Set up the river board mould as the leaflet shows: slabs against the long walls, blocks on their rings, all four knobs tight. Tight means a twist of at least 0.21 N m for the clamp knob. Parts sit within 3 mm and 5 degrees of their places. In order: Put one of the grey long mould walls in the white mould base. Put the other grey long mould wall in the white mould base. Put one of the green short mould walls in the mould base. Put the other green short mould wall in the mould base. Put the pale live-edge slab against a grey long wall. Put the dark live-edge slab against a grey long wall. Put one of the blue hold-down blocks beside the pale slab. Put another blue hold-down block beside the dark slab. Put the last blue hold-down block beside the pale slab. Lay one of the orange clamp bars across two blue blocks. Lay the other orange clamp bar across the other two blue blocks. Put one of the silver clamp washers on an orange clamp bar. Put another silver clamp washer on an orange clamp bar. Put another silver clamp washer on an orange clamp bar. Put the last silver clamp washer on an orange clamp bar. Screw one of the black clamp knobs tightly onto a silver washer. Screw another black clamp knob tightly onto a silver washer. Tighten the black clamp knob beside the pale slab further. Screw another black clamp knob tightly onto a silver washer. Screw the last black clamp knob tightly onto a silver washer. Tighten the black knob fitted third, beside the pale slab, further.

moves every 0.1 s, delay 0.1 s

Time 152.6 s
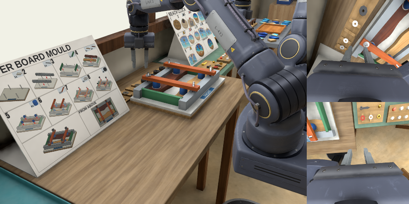C527 R595588576500600500549500587036e640499520 L488602520500600500600500499035e534527460

L482499496500467500500
L483499496500466500500
L482500497500467500500
L482503497500466500500
L484514497500469500500
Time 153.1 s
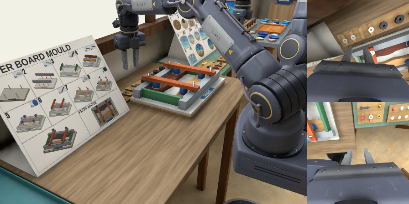C527 R595588576500600500549500587036e640499520 L478602519500600500579500561035e531533462

L487529497500474501500
L491538497500482501500
L496537498500491500500e498516507
L499528498
L500514499
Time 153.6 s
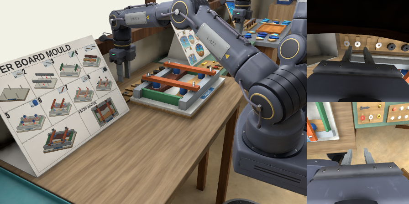C527 R595588576500600500549500587036e640499520 L472615518500600499550500586035e527542465

L500504499
L500501499
hold
hold
hold
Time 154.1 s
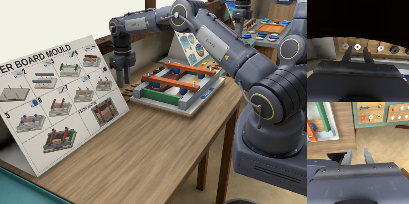C527 R595588576500600500549500587036e640499520 L472621518500600500550500587035e527543466

L502503498
L503508497
L504514496
L504517496
L502516497
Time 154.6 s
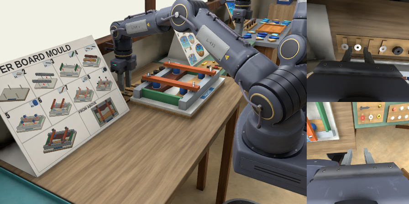C527 R595588576500600500549500587036e640499520 L473625517500600500550500587035e527543466

L501512498
hold
L501502499
hold
L500499499500500500465
L500499499
hold
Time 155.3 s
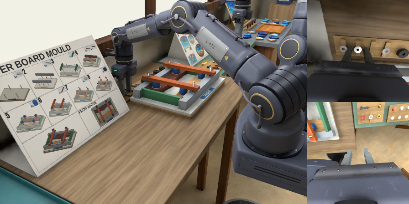C527 R595588576500600500549500587036e640499520 L473629517500600499550500587035e527545467

hold
hold
hold
L501495499
L500488499
